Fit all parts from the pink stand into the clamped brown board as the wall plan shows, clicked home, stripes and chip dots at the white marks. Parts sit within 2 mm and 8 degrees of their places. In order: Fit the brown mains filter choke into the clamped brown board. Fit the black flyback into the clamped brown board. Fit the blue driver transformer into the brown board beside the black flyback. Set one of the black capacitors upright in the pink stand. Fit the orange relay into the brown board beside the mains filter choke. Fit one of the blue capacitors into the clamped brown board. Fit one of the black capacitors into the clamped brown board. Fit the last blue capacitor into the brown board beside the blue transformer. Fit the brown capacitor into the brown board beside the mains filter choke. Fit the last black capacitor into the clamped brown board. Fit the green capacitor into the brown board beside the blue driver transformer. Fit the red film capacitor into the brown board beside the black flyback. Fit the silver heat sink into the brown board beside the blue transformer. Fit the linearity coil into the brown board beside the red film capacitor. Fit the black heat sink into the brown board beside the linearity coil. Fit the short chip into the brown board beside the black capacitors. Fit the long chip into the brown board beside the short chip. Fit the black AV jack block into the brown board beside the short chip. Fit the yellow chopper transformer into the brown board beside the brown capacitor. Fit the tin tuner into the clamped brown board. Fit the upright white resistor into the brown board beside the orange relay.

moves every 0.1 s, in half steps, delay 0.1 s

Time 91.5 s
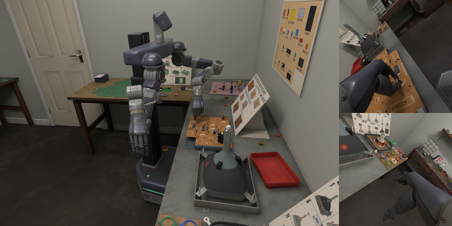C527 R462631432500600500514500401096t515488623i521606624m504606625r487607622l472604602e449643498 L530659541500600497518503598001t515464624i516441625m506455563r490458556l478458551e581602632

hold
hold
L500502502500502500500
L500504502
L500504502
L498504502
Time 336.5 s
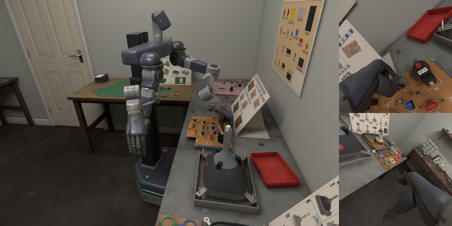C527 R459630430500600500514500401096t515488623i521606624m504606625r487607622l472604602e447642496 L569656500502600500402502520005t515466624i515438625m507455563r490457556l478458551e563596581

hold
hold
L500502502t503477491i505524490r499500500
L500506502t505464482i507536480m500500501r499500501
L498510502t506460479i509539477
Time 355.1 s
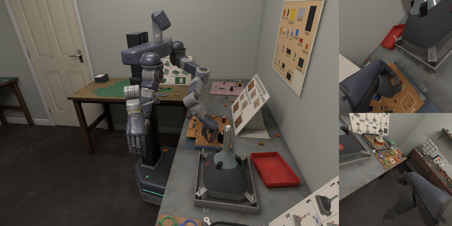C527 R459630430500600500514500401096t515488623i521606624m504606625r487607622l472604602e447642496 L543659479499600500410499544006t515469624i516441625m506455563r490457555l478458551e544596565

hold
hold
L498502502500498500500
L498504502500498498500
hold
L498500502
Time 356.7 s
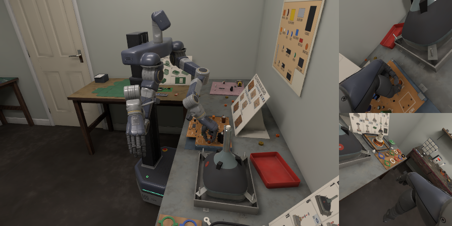C527 R459630430500600500514500401096t515488623i521606624m504606625r487607622l472604602e447642496 L543661479500600501410499543006t515469624i516441625m506455563r490457556l478458551e543597565

L498514502i507532482
L500518504t505466484i507533482m500499499r500499499l500500499
L500520504
L500520504
hold
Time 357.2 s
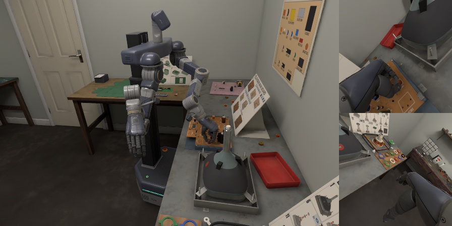C527 R459629430500600500514500401096t515488623i521606624m504606625r487607622l472604602e447642496 L543662479500600500410500543004t515467624i516442625m507455563r490457556l478458551e543598565

hold
L500518504
L500510504
L500502504
L500500502
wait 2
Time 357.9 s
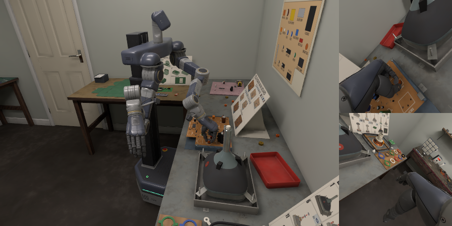C527 R459630430500600500514500401096t515488623i521606624m504606625r487607622l472604602e447642496 L543662479500600501410499543004t515468624i516442625m507455563r490457556l478458551e543598565

L500498502
L500496502
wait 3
Lt502482494i503518493
Lt499500500i500501500
Lt500501500i500499500
Lt500502500i500498500
Lt501503499i500497499
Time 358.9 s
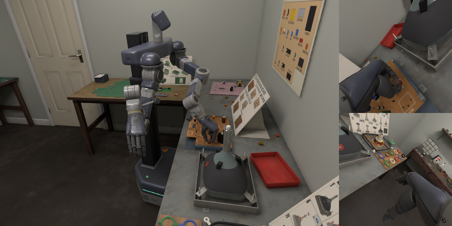C527 R459630430500600500514500401096t515488623i521606624m504606625r487607622l472604602e447642496 L543661479500600501410499543008t515470624i516440625m507455563r490457556l478458551e543598565

L498498504t500507500i499492500m500500502r500501502l500501501
Li499491500m500502507r500504504l501503503
Lt500503500m500501504r500501505l501502505
Lm500501506r500501503
Lm500500505r500499504l500500502
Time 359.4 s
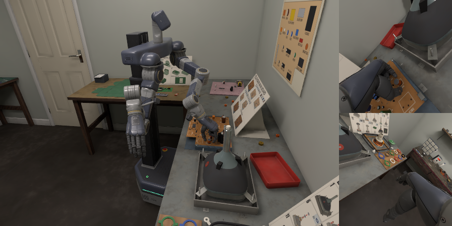C527 R459630430500600500514500401096t515488623i521606624m504606625r487607622l472604602e447642496 L543661479500600501410499543018t515477624i515431625m507456568r490459560l479461555e543598565

Lm500500505l500500502
Lr500499503
L500488502m500500502r500500502l500500502
L500470502l500500502
L504454514r500501501e520474504
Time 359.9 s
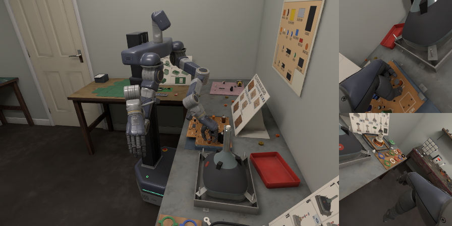C527 R459630430500600500514500401096t515488623i521606624m504606625r487607622l472604602e447642496 L543660479500600501410499543018t515476624i515430625m507456574r490459564l478461558e543597565

L511446534r500501501l501500501
L525448558500498500500
L533460581
L538472595500498500500r500500501e577492567
L540480599500496500500e571492573
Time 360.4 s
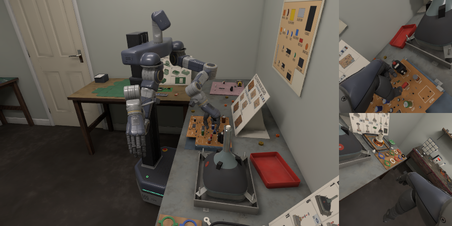C527 R459630430500600500514500401096t515488623i521606624m504606625r487607622l472604602e447642496 L549647493500600500409500542018t515476624i515430625m507456574r490460566l479461559e557592574

L540484599e563496577
L540488601502498502500e557500583
L542492601e550504589
L542494601502498500500e540502587
L540496601502496500500e534500591
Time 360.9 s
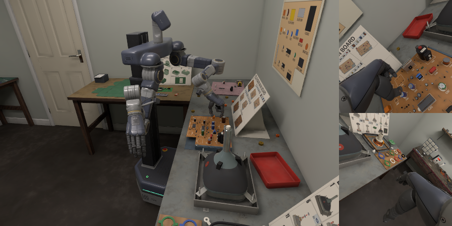C527 R459630430500600500514500401096t515488623i521606624m504606625r487607622l472604602e447642496 L560644520500600500408500540018t515476624i515430625m507456574r490460566l479461559e574591597

L540496599e528500597
L540498599500498500500e522500604
L540500599500498500500e514498608
L540500599502498500500e506494610
L540500601502496500500e496494612
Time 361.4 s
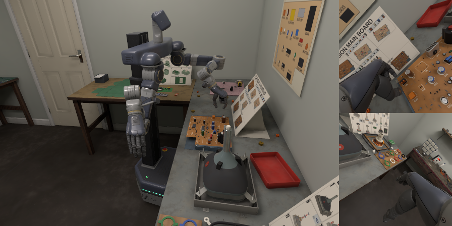C527 R459629430500600500514500401096t515488623i521606624m504606625r487607622l472604602e447642496 L572643547500600500407500538018t515476624i515430625m507456574r490460566l479461559e582591626

L538500599e486496618
L540500599500498500500e474492622
L540502599e462490619
L540502599500498500500e450490615
L540504599500496500500e440490609
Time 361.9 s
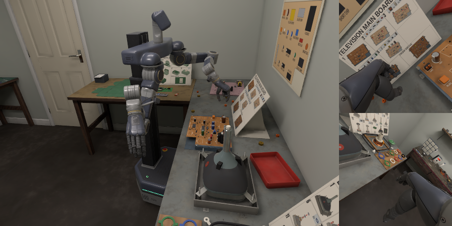C527 R459629430500600500514500401096t515488623i521606624m504606625r487607622l472604602e447642496 L583644575500600500407500536018t515476624i515430625m507456574r490460566l479461559e576589659

L540504599e430488605
L540504599500498500500e424484591
L540504599500498500500e419486583
L540506599500498500500e419484569
L540506599500496500500e423478557
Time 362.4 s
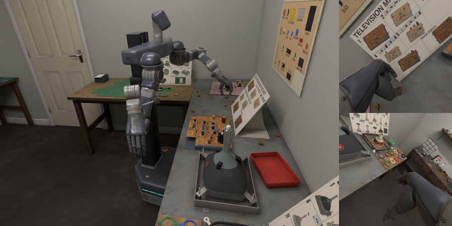C527 R459629430500600500514500401096t515488623i521606624m504606625r487607622l472604602e447642496 L595645602500600500406500533018t515476624i515430625m507456574r490460566l479461559e556586686

L540506597
L540506597
L540508599500498500500e441480529
L540508599500496500500e450482523
Re500498500 L538508597e458486515
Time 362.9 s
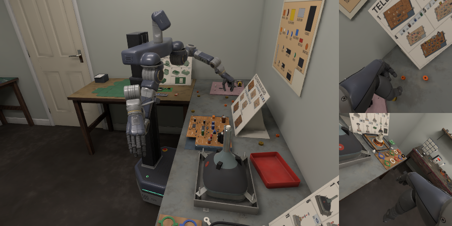C527 R459629430500600500514500401096t515488623i521606624m504606625r487607622l472604602e447642496 L606648629499600500405499531018t515476624i515430625m507456574r490460566l479461559e536580699

Re498500500 L538508597500498498500e466490511
L540510597e474496508
L540510597500498500500
L538512597500496500500
L538514597
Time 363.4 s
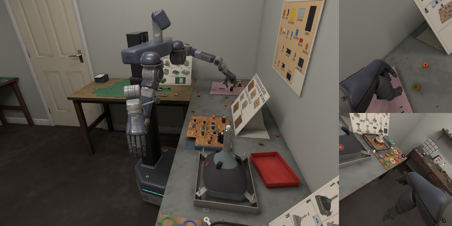C527 R460629430500600500514500401096t515488623i521606624m504606625r487607622l472604602e447642496 L618651656499600500404499529018t515476624i515430625m507456574r490460566l479461559e528579702

L536514593
L533512583502498498500e502528498
L527512566e510520496
L519512550e508518496
L513512534e506516496
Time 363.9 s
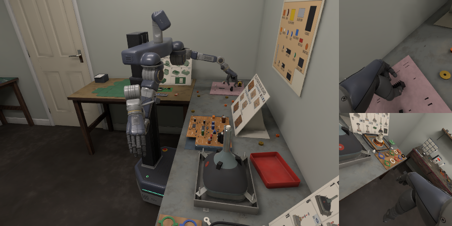C527 R459629430500600500514500401096t515488623i521606624m504606625r487607622l472604602e447642496 L627655678500600500404500527018t515476624i515430625m507456574r490460566l479461559e528587701

L508516520e506514496
L502512510
hold
L498500500500498500500
hold
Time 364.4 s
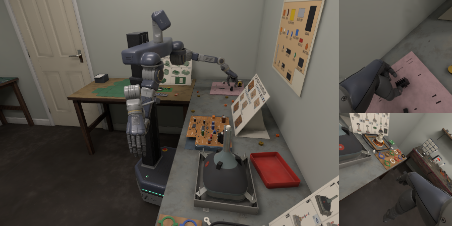C527 R460629430500600500514500401096t515488623i521606624m504606625r487607622l472604602e447642496 L629658682500600500404500527018t515476624i515430625m507456574r490460566l479461559e529590701

L498498500
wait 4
L498498498
hold
hold
hold
L498508500
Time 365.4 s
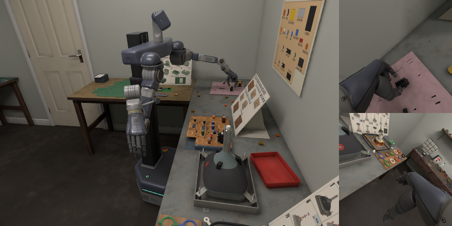C527 R460629430500600500514500401096t515488623i521606624m504606625r487607622l472604602e447642496 L629658682500600500404500526018t515476624i515430625m507456574r490460566l479461559e529590701

L498518500
L498524500
L498524500
L498516500
L498510500
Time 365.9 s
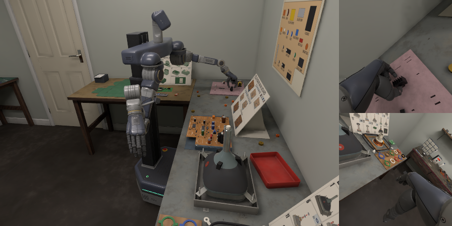C527 R460629430500600500514500401096t515488623i521606624m504606625r487607622l472604602e447642496 L629663682500600500404500526018t515476624i515430625m507456574r490460566l479461559e529593700

hold
hold
hold
Lt500497500i500504500
hold
Li500504500
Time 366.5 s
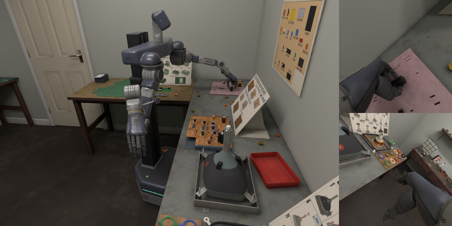C527 R460629430500600500514500401096t515488623i521606624m504606625r487607622l472604602e447642496 L629664682500600500404500526017t515476624i515431625m507456574r490460566l479461559e529594700

Lt500497500i500504500
Li500504500
Li501504500
hold
Lt501491498i502510497m500500498r500500498l500500499
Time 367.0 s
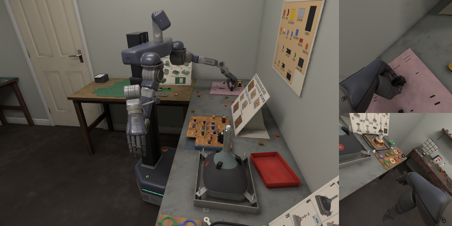C527 R460629430500600500514500401096t515488623i521606624m504606625r487607622l472604602e447642496 L629664682500600500404500526011t515473624i515436626m507456574r490460566l479461559e529594700

Lt501484495i502516494m500500497r500500497l500500497
Lt502481494i503518493m500500497
Lt502480494m500500497r500500497l501500497
Lm500500497r500500497
Li502517494m500500497l501499498
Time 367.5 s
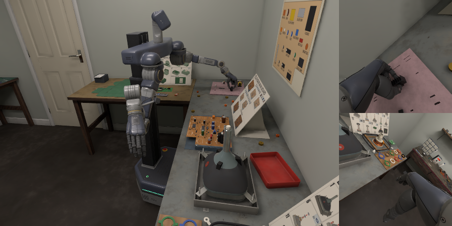C527 R459629430500600500514500401096t515488623i521606624m504606625r487607622l472604602e447642496 L629664682500600500404500526009t515471624i517438625m507456571r491460563l479461556e529594700

Lm500500497r499500497l500500498
hold
Lt502481494m500500497r500499497l500500498
hold
Lm500500497r500499498l500499499
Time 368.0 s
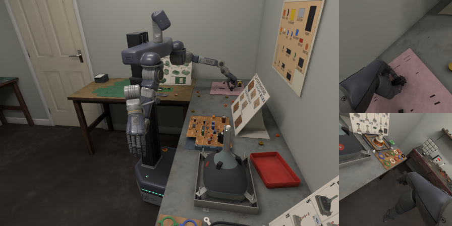C527 R459629430500600500514500401096t515488623i521606624m504606625r487607622l472604602e447642496 L628664682500600500404500526009t516471624i516438625m507456566r490459558l479460553e529594700

hold
hold
L498496500m500499499r500499499l500499499
L498492500
L500484500
L500474500r499499499l500499500
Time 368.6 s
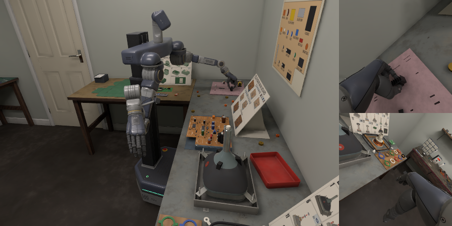C527 R460629430500600500514500401096t515488623i521606624m504606625r487607622l472604602e447642496 L628663682500600500404500526009t516471624i516438625m507455563r490458557l478459551e529594700

L498466498e500480504
L496464500e500478504
L498470502e496480504
hold
L498496500
